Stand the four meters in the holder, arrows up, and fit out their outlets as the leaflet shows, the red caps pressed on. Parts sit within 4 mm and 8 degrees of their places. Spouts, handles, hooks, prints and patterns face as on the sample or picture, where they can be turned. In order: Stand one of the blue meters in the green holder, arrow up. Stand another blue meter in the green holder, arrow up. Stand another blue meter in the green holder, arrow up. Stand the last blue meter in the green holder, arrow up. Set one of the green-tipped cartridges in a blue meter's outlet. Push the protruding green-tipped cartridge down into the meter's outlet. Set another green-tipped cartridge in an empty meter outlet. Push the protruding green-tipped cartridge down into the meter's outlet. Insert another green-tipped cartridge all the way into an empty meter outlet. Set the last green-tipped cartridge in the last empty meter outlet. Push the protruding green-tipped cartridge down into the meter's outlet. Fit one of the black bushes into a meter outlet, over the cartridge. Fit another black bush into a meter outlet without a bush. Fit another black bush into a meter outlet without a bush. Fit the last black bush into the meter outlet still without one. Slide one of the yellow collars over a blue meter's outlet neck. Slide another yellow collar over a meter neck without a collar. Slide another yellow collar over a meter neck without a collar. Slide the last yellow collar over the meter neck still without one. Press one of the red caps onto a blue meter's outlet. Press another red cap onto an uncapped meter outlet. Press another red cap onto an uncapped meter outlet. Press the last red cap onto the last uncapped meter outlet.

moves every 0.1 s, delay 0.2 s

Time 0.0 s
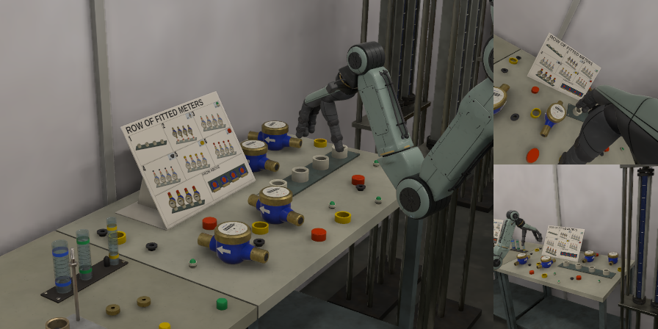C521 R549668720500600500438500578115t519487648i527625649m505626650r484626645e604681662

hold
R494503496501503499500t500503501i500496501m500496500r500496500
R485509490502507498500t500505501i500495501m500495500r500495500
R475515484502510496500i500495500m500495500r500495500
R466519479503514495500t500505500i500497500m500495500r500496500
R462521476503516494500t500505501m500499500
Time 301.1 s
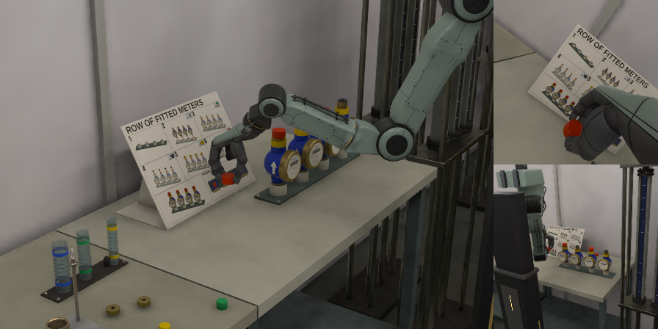C521 R492703748500600500418500558030t519530648i531579649m507580650r486551568e599676742

R525465532
R526467533
R527471535501500499500
R529474537
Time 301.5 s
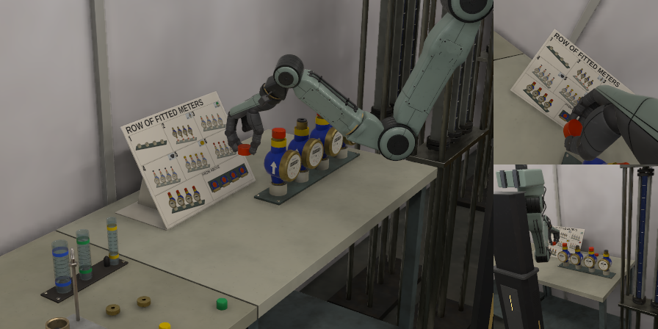C521 R503687762499600500418499558030t519530648i531579649m507580650r486551568e602678747

R531478538
R532483539
R533488540
R534491540
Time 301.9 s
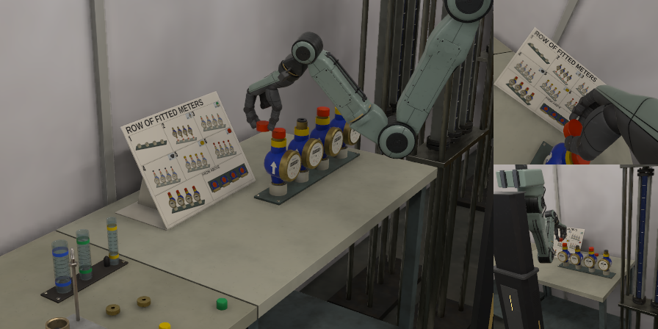C521 R517676779500600501418499558030t519530648i531579649m507580650r486551568e605678752

R534495540500500500500
R534498540
R534500539500500499500
R531504536
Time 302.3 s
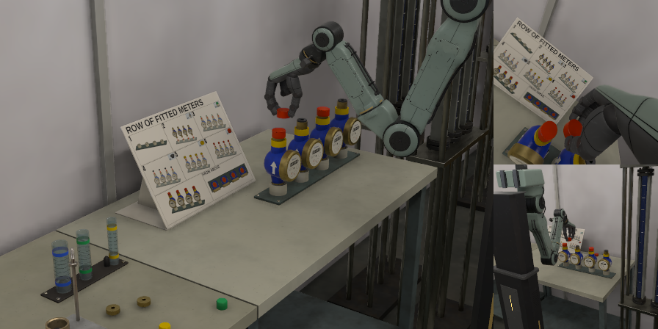C521 R532673797499600501418499557030t519530648i531579649m507580650r486551568e611680759

R521511525
R512515514500500500500
R505511505
hold
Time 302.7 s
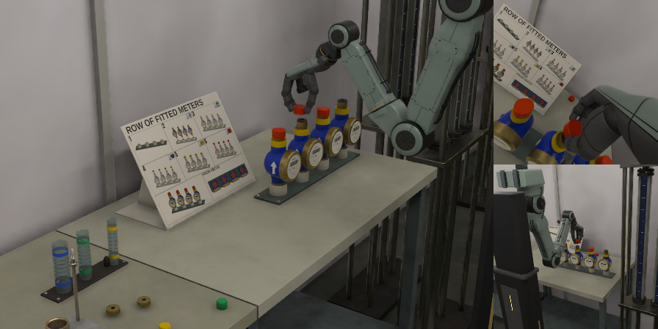C521 R543676810500600500418500557030t519530648i531579649m507580650r486551568e618681763

hold
R500500500t502535488
hold
hold
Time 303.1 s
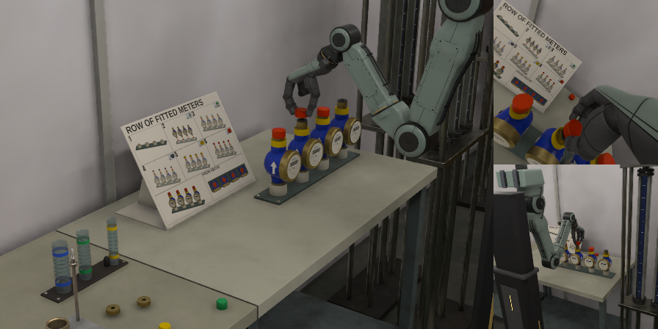C521 R544678811500600500418500557030t519530648i531579649m507580650r486551568e620682762

hold
R501504499
R501508498
R501508498
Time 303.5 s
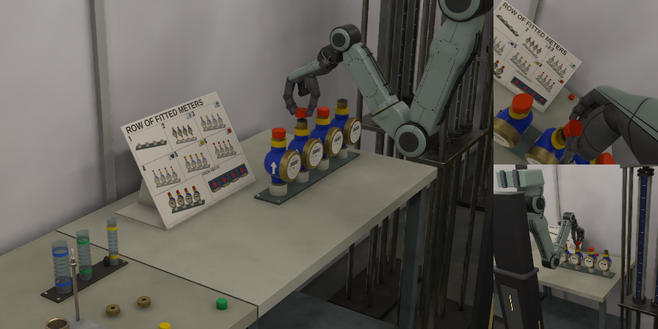C521 R544678811500600500418500557030t518530648i531579649m507581650r486551568e620682762

R501506499
R500506500
R500506501
R500507500
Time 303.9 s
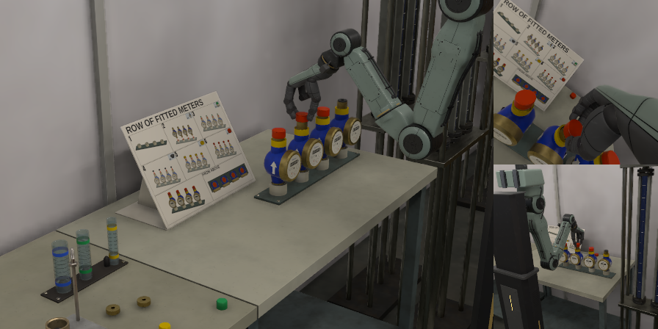C521 R544681810500600500418500557030t518530648i531579649m507581650r486551568e623683760

R500507500
R500507500
R500507500
R500507500
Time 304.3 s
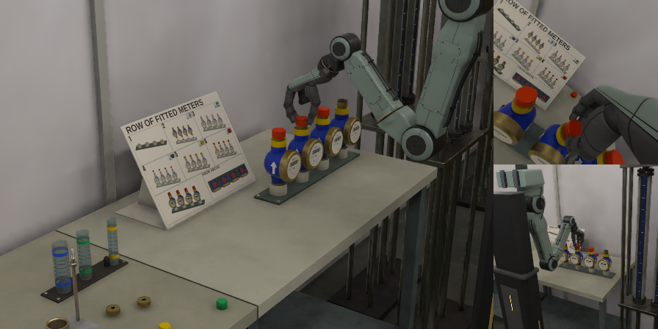C521 R544684810500600500418500557030t518530648i531579649m507581650r486551568e624683758

R500509501
hold
Rt505535487
hold
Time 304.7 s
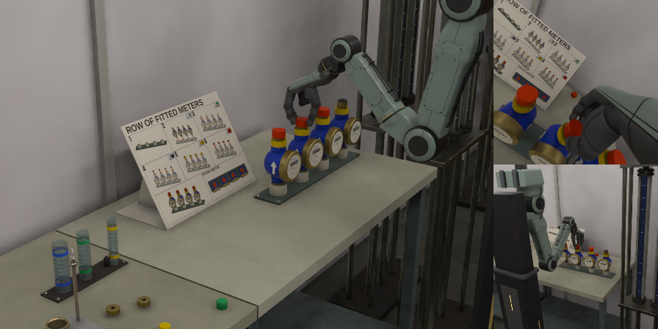C521 R544685810499600501418499557030t518530648i531579649m507580649r486551568e625683758

hold
hold
R500505501
R500502501
R500500501
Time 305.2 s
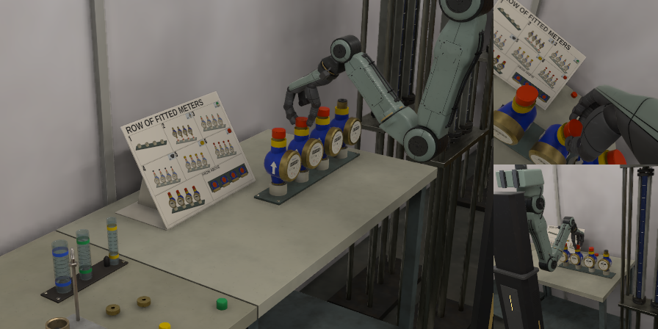C521 R544685810499600501418499557030t519530648i531579649m507580649r486551568e625683758

R500498500
R500498500
hold
hold
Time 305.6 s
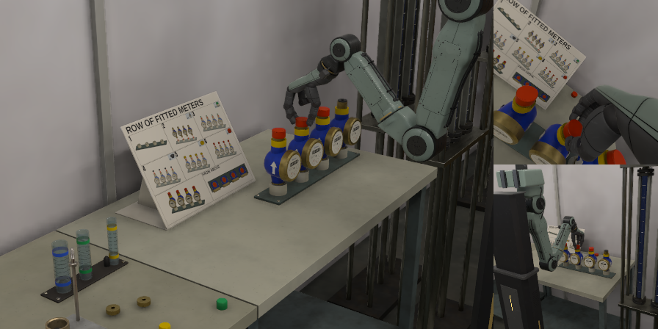C521 R544685810500600500418500557030t519530648i531579649m507580649r486551568e625683758

Rt502519496i499492498m500491497
R500499501t500499500i500499500m500499500
Ri500501500m500501500
R500500500
Rt500501500i500501500m500501500
Ri500501500m500501500
Rt500497500i500505500m500505500r500500501
